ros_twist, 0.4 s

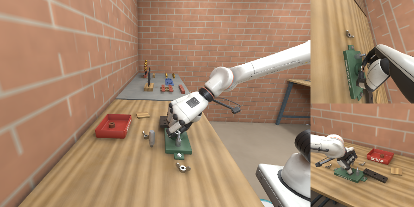R 592 -8 882, 35 -26 -90, 67 74 5, 12, tips 24 43 154, 25 87 156, 9 64 89, -14 61 79, -31 59 73. Base. Camera 592 552 1223, 15 -93 -35, -99 -16 2

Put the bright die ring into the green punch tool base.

twist: {linear: {x: 0.000, y: 0.000, z: 0.000}, angular: {x: 0.00, y: 0.00, z: 0.00}}
gripper: {position: 0.014}
thumb: {thumb_x: -0.005, thumb_y: -0.027, thumb_z: 0.008}
index: {index_x: -0.004, index_y: 0.025, index_z: 0.009}
middle: {middle_x: 0.000, middle_y: 0.000, middle_z: 0.000}
ring: {ring_x: 0.000, ring_y: 0.000, ring_z: 0.000}
little: {little_x: 0.000, little_y: 0.000, little_z: 0.000}
cmd_vel: {linear: {x: 0.000, y: 0.000}, angular: {z: 0.000}}
